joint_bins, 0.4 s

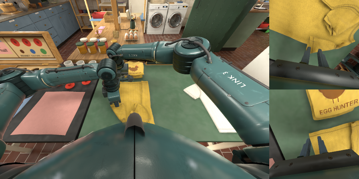R joints 93 -9 -108 55 -85 73 65, 538 91 53, 15 1 -99, 0 -100 -1, 24. L joints 75 35 -83 120 79 -95 9, 357 94 60, -1 1 -100, -97 -26 1, 24. Torso joints 359. Base. Head 0 50. Camera 106 0 463, 64 0 -77, 0 -100 0

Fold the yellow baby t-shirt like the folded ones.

115 122 128 107 133 129 108 57 117 122 120 120 113 136 133 57 128 128 128 128 128 128
